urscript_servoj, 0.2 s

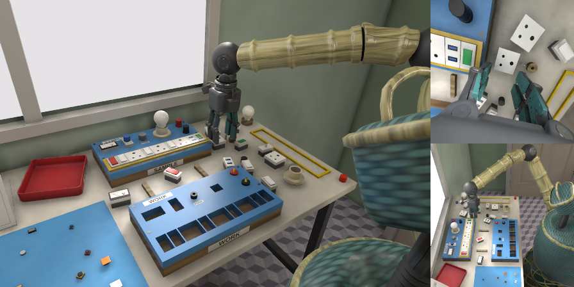R joints 145 17 54 97 -38 -77 43, 659 31 62, 0 0 -100, 22 -97 0, 52. Torso joints 222. Camera -81 334 509, 80 -30 -52, -32 -94 5
servoj([2.5383, 0.3008, 0.9491, 1.6921, -0.6710, -1.3462, 0.7511])
rq_move(137)
set_torso([0.222])

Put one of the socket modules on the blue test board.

servoj([2.5324, 0.3002, 0.9392, 1.7092, -0.6781, -1.3225, 0.7557])
